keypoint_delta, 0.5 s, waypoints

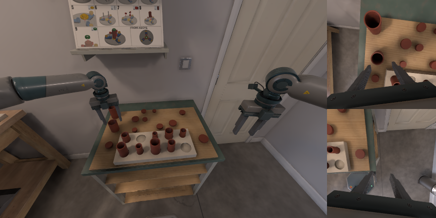R 378 412 329, 0 100 0, 99 0 -10, 62. L -307 475 466, 1 100 -1, 93 0 36, 77. Base. Camera 595, 0 64 77, 100 0 0

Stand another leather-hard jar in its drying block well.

R500500500 L479513519499501501499500501 B500500500
